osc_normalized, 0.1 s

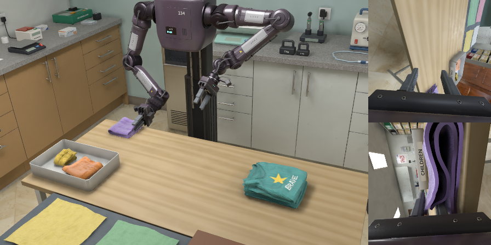R 480 -73 35, 99 2 -16, -16 -1 -99, 19. L 360 229 159, 72 -20 -67, 64 -18 75, 50. Base. Camera 1886 1013 985, -76 -44 -47, -47 88 -5

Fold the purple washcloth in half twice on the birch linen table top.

[-0.001, 0.018, -0.004, 0.000, 0.000, 0.000, 0.65, 0.000, 0.000, 0.000, 0.000, 0.000, 0.000, 0.10, 0.000, 0.000, 0.000]
